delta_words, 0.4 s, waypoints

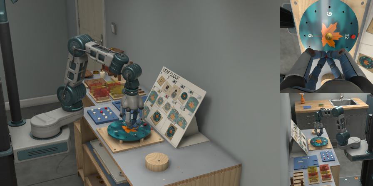R -37 785 1542, -1 100 0, 94 1 -35, 9, tips 0 -14 157, 14 0 157, 0 14 157, -14 0 157. Base. Camera 871, 0 38 93, 100 0 0

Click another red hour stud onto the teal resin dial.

R right 18 down 23 near 22 tipaway 0 close 9t500505498i493500496m500493496r508500496 B500500500
